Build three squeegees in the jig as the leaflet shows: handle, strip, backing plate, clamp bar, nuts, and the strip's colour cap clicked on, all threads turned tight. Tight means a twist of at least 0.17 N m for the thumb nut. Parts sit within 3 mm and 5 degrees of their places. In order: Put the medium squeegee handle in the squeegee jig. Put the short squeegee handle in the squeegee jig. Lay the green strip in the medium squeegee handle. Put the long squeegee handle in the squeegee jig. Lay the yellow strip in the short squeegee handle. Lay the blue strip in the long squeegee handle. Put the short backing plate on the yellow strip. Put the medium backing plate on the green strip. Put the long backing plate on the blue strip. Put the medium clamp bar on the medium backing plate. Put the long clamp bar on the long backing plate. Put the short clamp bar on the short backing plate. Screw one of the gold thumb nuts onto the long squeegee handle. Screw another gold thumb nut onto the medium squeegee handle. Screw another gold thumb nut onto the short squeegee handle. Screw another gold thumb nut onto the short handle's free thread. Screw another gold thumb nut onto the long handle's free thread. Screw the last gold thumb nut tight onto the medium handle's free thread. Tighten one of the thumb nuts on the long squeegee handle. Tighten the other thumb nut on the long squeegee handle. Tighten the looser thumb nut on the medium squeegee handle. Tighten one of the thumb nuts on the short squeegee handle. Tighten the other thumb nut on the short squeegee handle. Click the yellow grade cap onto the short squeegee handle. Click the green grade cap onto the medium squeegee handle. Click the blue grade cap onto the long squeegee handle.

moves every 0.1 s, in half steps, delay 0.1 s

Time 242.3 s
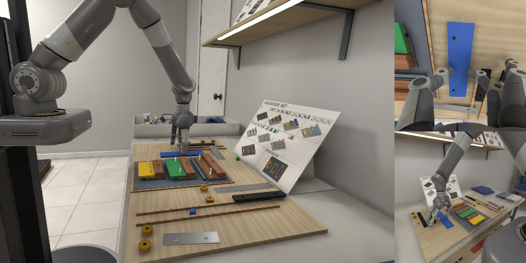C513 R485574479500600500474500597027t500474676i530605672m500524678r470600673e436431435

R500456500r500495503
R500440497500504500500i500501499
R504440492500524500500
R507450485501546502500
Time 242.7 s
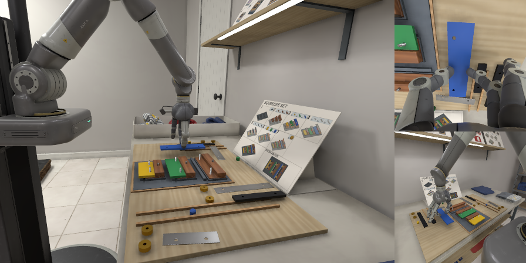C513 R485564479501600500478500597027t500474676i530603673m500524678r470595676e431427433

R509472481501562502500i500498501
R511492477498570501500
R511500477498570501500i500496502
R511500477500570500500
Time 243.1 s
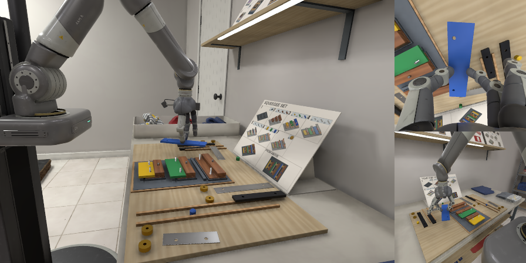C513 R487559475500600500526500597027t500474676i530602673m500524678r470595676e426424433

R511498477500570500500
R512500476500570500500i500497501
R511500477500570500500
R511500477500570500500
